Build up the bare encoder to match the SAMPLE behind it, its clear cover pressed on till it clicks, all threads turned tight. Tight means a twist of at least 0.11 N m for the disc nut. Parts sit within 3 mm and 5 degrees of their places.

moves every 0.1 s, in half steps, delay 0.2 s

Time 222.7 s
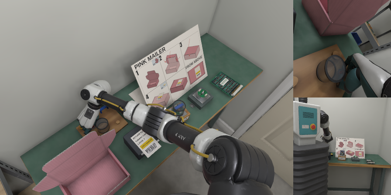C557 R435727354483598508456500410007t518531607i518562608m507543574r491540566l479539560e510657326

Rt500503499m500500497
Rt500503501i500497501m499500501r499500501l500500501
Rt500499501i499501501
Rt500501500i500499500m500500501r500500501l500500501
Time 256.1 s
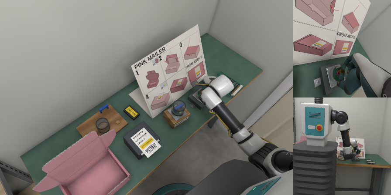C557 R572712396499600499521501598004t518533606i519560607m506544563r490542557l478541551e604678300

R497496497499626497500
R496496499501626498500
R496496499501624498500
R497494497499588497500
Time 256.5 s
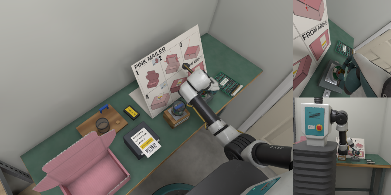C557 R571713395499600500589501546005t518533606i519560607m506545563r490543556l478541551e583675308

R499494497499540497500
hold
hold
hold
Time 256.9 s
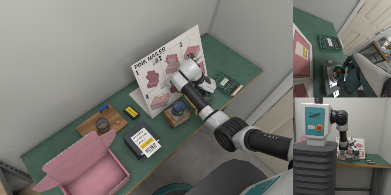C557 R571713395500600500600500498005t518533606i519560607m506545563r490543556l478541551e574667320

R500496500500498500500t501505497i500495498
R500496500500488500500t500501500i500499500
R500496500500448500500t500498500i500502500
R501496498500406500500t500496501i500503499
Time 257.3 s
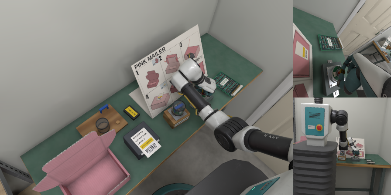C557 R571712395500600500600500498005t518533606i519560607m506545563r490543556l478541551e574667320

R503498497500380500500t500495500i500503499
R503496497500376500500
R503496499502376501500t500499499i500502500m500499503r500499502l500499501
R500496500502376501500m500499507r500498505l501497503
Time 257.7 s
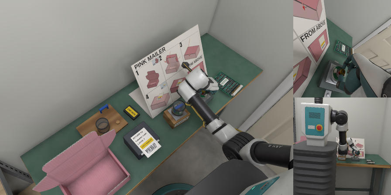C557 R571713395500600499579501561011t518528607i518564607m506545563r490543556l478541551e582674309

R499498502502376501500i499501501m500498507r500499504l501498505
R497498501502376501500i499501501m500500506r500497504l500499503
R497496501499382502500m500500505r500498504l500500502
R496496500499388502500l500500502
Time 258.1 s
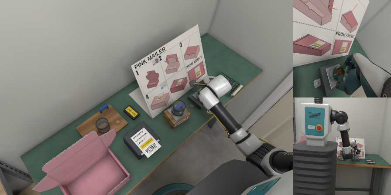C557 R572712396501600500515500599012t518528606i518565607m506544569r490542560l479539554e602679300

R496496500499394502500r500500502
R496498499499396502500r500500502l501500502
R496496500499400502500
R496496500497400501500r500500502l500500502
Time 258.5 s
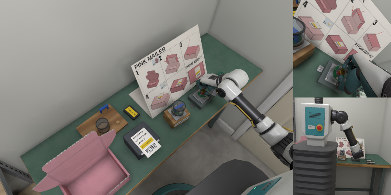C557 R572712396501600500439501579012t518528606i518566608m506543574r490540564l478539557e623672307

R497496501497400501500
R498496499497396501500l500500501
R496494499497394501500t500505500i501495500
R495494496497392501500
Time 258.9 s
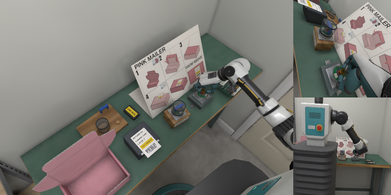C557 R571713397501600501401501512012t518528606i518566608m506544574r490540566l478539559e625664320

R495494496497394501500i501495500
R496494494497430501500i499500500
R498494495498476499500t500499500i500498499
R501496496500536500500t500503498i501495497m500500498r500501498l501501498
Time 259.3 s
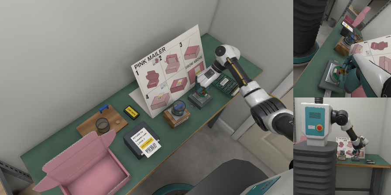C557 R570713397500600500418500443006t518532606i518562608m506544574r490540566l478539559e606658335

R503496497500582500500t501507496i502491495m500500497r500500497
R505496498500604500500t500508496i501492496m500500497r500500497l501500497
R503496497500608500500t501509496i501490496m500500497r500500497l500500498
R501496496500608500500m500500497r500500497l500500498
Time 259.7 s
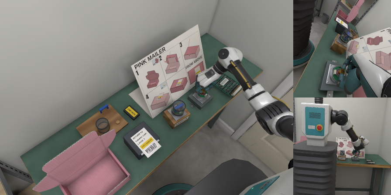C557 R571713397500600500407500462005t518532606i519560607m506544572r490540564l479540558e611660332

R501496496500602500500m500500497r500500497l500500498
R501496496502600501500m500500497r500500497l501501498
R501496496502598501500m500500497l500501498
R500496496502600501500m500500497r500501497l500501498
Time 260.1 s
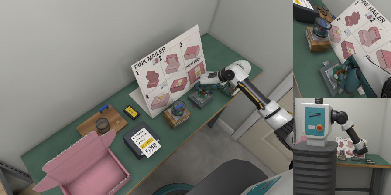C557 R571713397501600499409501542004t517533606i518560607m507544568r490540561l479540555e627665318

R500498496502604501500
R500496496503608499500m500501498l500501498
R500496496501614498500m500501498r500501499
R500498496501620498500
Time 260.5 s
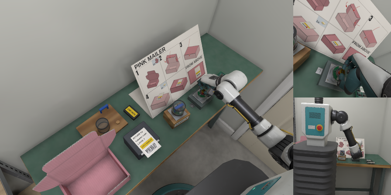C557 R572713396499600499450500586004t517533606i518560608m507544565r490541558l479541552e621673305

R500498496501626498500
R498496495501626498500r499501499
R497496497501626498500
R497496497499626497500
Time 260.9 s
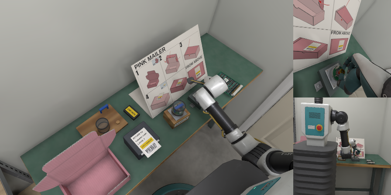C557 R572713396499600500540501592004t518533606i518560608m507545563r490542557l478542551e599679300

R497496497499626497500
R496496499499624497500
R497494497501592498500
R499494497501546498500
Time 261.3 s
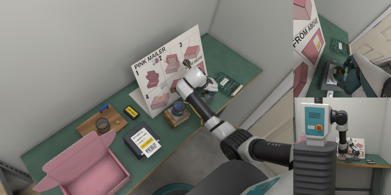C557 R571713395499600500596501528004t518533606i518560607m507545563r490542556l478542551e580673312

hold
hold
hold
R501496498500498500500t501505498i501493497
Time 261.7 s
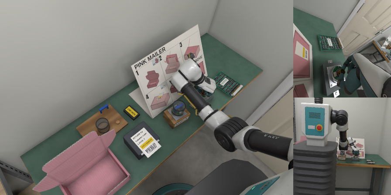C557 R571713395500600500600500498004t518533606i518560608m507545563r490542556l478542551e574667320

R501496498500488500500t500501499i500498499
R501496498500448500500t500498500i500501500
R501498498500406500500t500496500i500503500
R503498499500382500500t500495500i500504500
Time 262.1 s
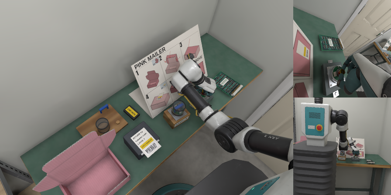C557 R571712395500600500600500505005t518533606i518561608m507545563r490542556l478542551e574667320

R503496499500376500500
R502496501502374501500t499499500i499503500m500499502r500499502l500499501
R500496500502376501500m500499506r500500504l500499504
R500496500502376501500m500498507r500499503l500499503
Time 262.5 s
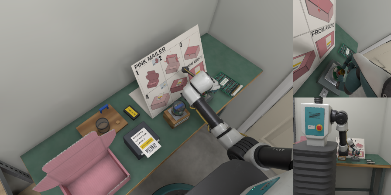C557 R572713396500600499564501576012t518528606i518565608m507545563r490542556l478542551e586676306

R497496501500376500500m500499507r500499506l501499505
R496496500499380502500m500500505l500500503
R496496500499388502500m500501504r500500504l500500503
R496498500499392502500r500500502l500500502
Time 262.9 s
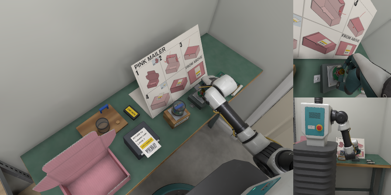C557 R572712396501600500483500599012t517528606i517566608m507542571r490540562l478540556e608678301

R496498500499396502500r500500502
R496496500499400504500
R497496501499402504500
R497494501497402501500l501499501
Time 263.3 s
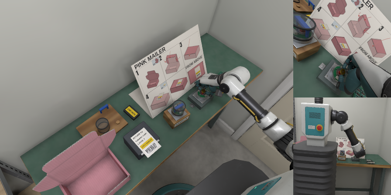C557 R571713396501600501420501560012t517528606i517566608m507543574r490540565l478540558e626669310

R496494499497398501500
R494496498497392501500t501505500i501495500
R494496498499390502500
R495494496499394502500i501495500
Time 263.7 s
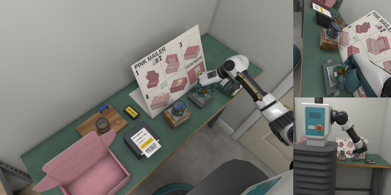C557 R571713396501600500400501494012t517528606i517566608m507543574r490540566l479539559e622663324

R496494494498430499500i500499500
R498494495498476499500t500500499i500497498
R501496496499536497500t500504497i501494496m500500497r500500497l500500498
R503496497501582498500t500508495i502491495l501500497
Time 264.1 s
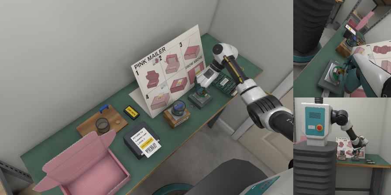C557 R570713397500600500421500439006t518531607i518562608m507543574r490540566l479539559e603657337

R505496498500604500500m500500497r500500497
R503494497499608502500t501509497i501491497m500500497r500500497l501501497
R501494496499608502500m500500497r500500497
R501496496502604501500m500500497r500500497l500500498
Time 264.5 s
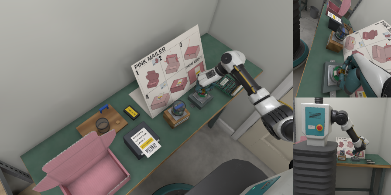C557 R571713397501600500401501489004t517533605i519560607m507544571r490540563l479539557e616661329

R501496496502600501500i502490495m500500497r500500497l500500498
R501496496502598501500
R501496496500598500500t502508496m500500497r500501497l500501498
R500498496501602498500
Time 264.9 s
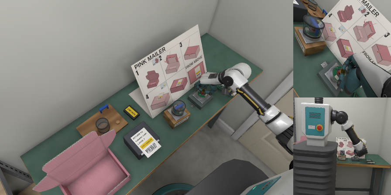C557 R571713396500600499413500550004t517533606i518560608m507544567r490540560l479540554e628666315

R500498496501608498500
R500496496501616498500m500501498r500501499l500501499
R500496496501622498500
R500498496501626498500
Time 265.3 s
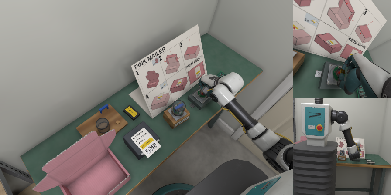C557 R572713396499600499476501597004t517533606i518560608m507544564r490541557l478541552e617675303

R498498495501626496500r499501499
R497496497501626496500
R497496497499628497500
R497496497499626497500
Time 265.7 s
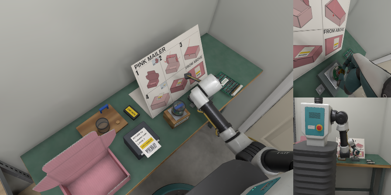C557 R572713395499600500559501581004t518533606i518560607m507545563r490542556l478542551e593678302

R496496499499624497500
R497494497499592497500
R499494497499546497500
hold
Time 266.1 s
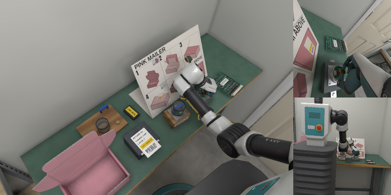C557 R571713395499600500600501508004t518533606i518560607m507545563r490542556l478542551e577670316

hold
hold
R499496497500498500500t501506497i501494497
R498496499500488500500t500501499i500498499
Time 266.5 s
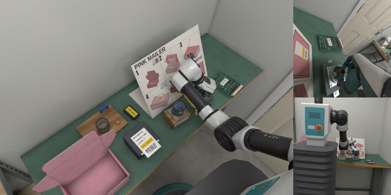C557 R571713395500600500600500498004t518533606i518560607m507545563r490542556l478542551e574667320

R500496500500448500500t500498500i500501500
R503496499502406501500t500496501i500503500
R503496497502380501500t500495502i500504500
R503496497500376500500t500496501
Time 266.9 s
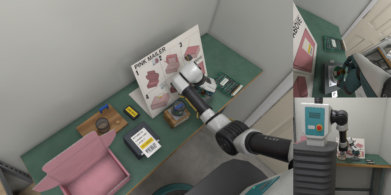C557 R571713396500600499599500512006t518532606i518561608m507545563r490542556l478542551e575669318

R503496499500376500500t500499499m500499503r500499502l500499501
R499498502502376501500m500499507r500499504l501497503
R499498502502374501500i500501500m500499508l501498505
R497498501502374501500m500500506r500499506
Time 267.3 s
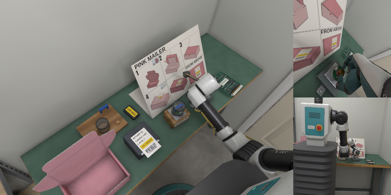C557 R572713396500600499547501588012t518528607i518565608m507544565r490542557l478541552e591678303

R497496501501382503500m499500504
R496496499499388502500m499500503r500499505l500500502
R496496499499394502500m500500502r500500502
R496496500499396502500r500500502l500500502
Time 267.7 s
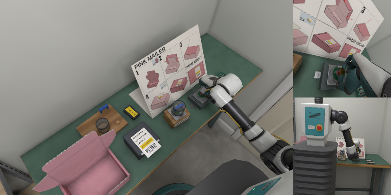C557 R572713396501600500473500596012t518528606i518566608m506543572r490540563l479539556e614676302

R497498501497400501500
R497496501497402501500l501500502
R496496500497402501500
R496494499499398502500
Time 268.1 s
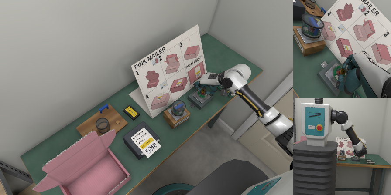C557 R571713396501600500411501545012t518528606i518566608m506543574r490540566l478539559e627667314

R496496499499394502500t500505500i500495500
R496496499497392501500
R495494496497394501500i500495500
R496492494498428499500i500500499
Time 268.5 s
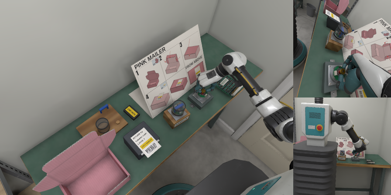C557 R571713397500600501403501475008t518530606i518564608m506543574r490540566l479539560e618662328

R498494495498476499500t500500499i501497498
R501496496501536498500t500504497i501494497m500500497r500500497l500500498
R503498497501582498500t500508495i501491496
R505496498500606500500m500500497r500500497l501500497
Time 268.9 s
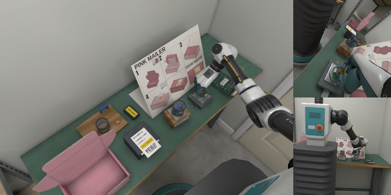C557 R570713397500600500419500441006t518531606i518561607m506543574r490540566l479539560e603656337

R503496497499608502500t501509497i501491497m500500497r500500497l501501497
R501496496500606500500i502491496m500500497r500500497
R501496496500602500500m500500497r500500497l500500498
R501496496502600501500m500500497r500501497l500500498
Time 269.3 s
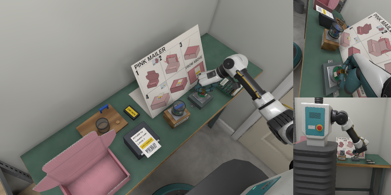C557 R571713397500600500400500508004t517533606i518560607m507543569r490540562l479540556e621662325

R501498496502600501500
R501498496502600501500m500500497r500501497l500501498
R500496496502602501500
R500496496501606498500
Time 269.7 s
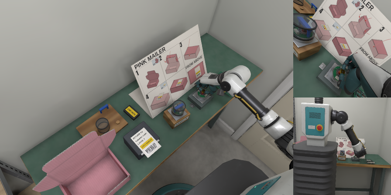C557 R571713396500600499429501570004t517533606i519560607m507543566r490541559l479540553e627668311

R500498496501614498500t503508496m500501498r500501499l500501499
R500498496501622498500
R498498495501626498500
R498496495501628498500m500501500r500501499
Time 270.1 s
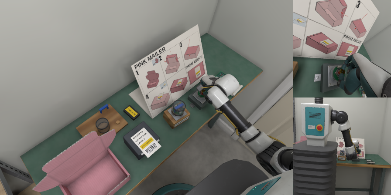C557 R572713396499600499497501600004t517533606i519560607m507544563r490541557l478541552e611677301

R497496497501626498500
R497496497499626497500
R496496499499626497500
R496496499499624497500
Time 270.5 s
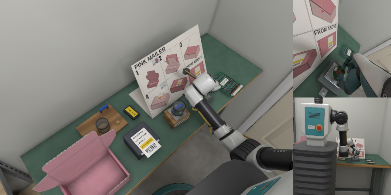C557 R572713395498600500575501566005t518533606i519560607m507545563r490542556l478542551e588677304

R496494499500592496500
R499494497499544497500
hold
hold
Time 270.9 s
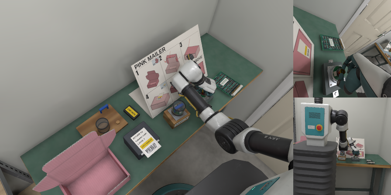C557 R571713395500600500600500500005t518533606i519560607m507545563r490542556l478542551e575668319

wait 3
R500496500
hold
hold
Rt501506497i500494497
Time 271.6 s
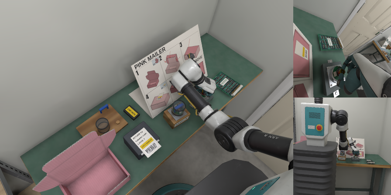C557 R571713395500600500600500498005t518533606i519560607m507545563r490542556l478542551e574667320

R502496501500490500500t500501499i500498499
R502496501500454500500t500498500i500501500
R503496499500414500500t500496500i500503500
R503496497500394500500t500495501i500504500
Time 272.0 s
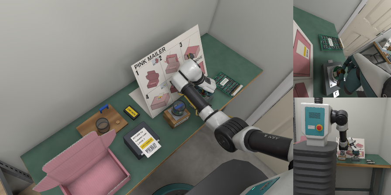C557 R571713395500600500600500504005t518533606i518561607m507545563r490542556l478542551e574667320

R503496497502388501500
R503496499502388501500t500499500m500499502r500499501l500499501
R501498498502388501500i500501500m500499505r500497503l500498504
R498498499502388501500i499501500m500498507r500498506l500499503
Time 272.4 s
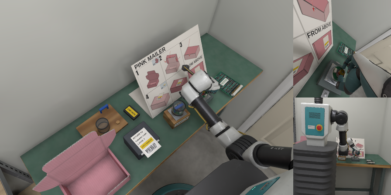C557 R572713396500600500571501570013t518527607i518565607m507545563r490542556l478542551e585676307

R498498499500390500500m500499507l501498504
R497496501500388500500t499500500m500500506r500500503l501498503
R497498501499388502500r500500502l501499503
R497498501499390502500r500500502
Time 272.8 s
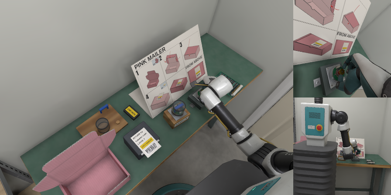C557 R572713396501600500501500600012t518528607i517566607m507543571r490540562l478539556e604678300

R496498499499392502500t500505500i500496501m500500501r500500504l500501502
R496496499499396502500
R496496500499408502500i500495500
R497496501499444504500t500502500i500500499
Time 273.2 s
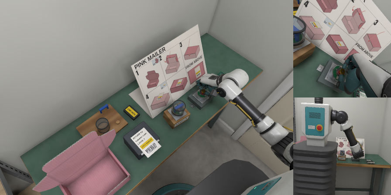C557 R572713396501600500431501572009t517530607i518564608m507543574r490540565l479539559e624671307

R498496499499486502500t500498499i500498499
R500498496499536502500t500502498i501495498m500500499r500500498
R500498496500574500500t501506496i502491496m500500497r500500497l501500497
R501498496498594499500t501508496i502491495
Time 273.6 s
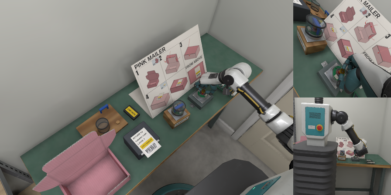C557 R571713397500600500412500547006t518532607i518563608m507543574r490540566l479539559e628666315

R501496496500602500500m500500497r500500497
R500496496500606500500t501508497i501490496m500500497r500500497l500500498
R500496496501610498500m500500497r500500497l500500498
R500496496501614498500m500500497r500500497l500501498
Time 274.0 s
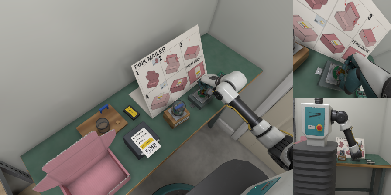C557 R572713396500600499452500588004t518533605i519560607m507543571r490540563l479539556e621673305

R498498495501614498500m500500497r500500497l501501498
R497498497501612498500
R494498498501612498500t503509496m500500497r500501498l500501498
R494498498500612500500
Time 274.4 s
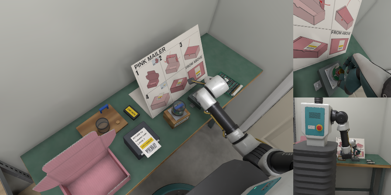C557 R572713396499600500537500593004t516533606i518560608m507544566r491540559l479540553e599679300

R494496500498612499500
R493496502498614499500t504508496m500501498r499501499l500501499
R492494505499608497500
R493494506499574497500
